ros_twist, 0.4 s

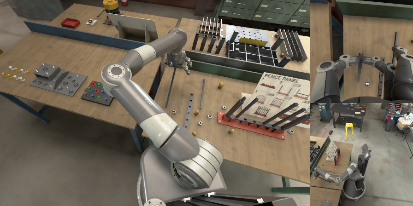R 696 -126 199, 25 -18 -95, -46 -89 4, 5, tips 0 -17 157, 30 95 176, 0 12 159, -30 95 176. Base. Head -10 58. Camera 8 144 889, 52 -9 -85, -17 -98 0

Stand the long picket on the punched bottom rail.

twist: {linear: {x: -0.002, y: 0.002, z: 0.165}, angular: {x: -0.29, y: -0.58, z: 0.01}}
gripper: {position: 0.000}
thumb: {thumb_x: 0.000, thumb_y: 0.000, thumb_z: 0.000}
index: {index_x: 0.000, index_y: 0.000, index_z: 0.000}
middle: {middle_x: 0.000, middle_y: 0.000, middle_z: 0.000}
ring: {ring_x: 0.000, ring_y: 0.000, ring_z: 0.000}
cmd_vel: {linear: {x: 0.000, y: 0.000}, angular: {z: 0.000}}
head: {pan: 0.00, tilt: 0.00}
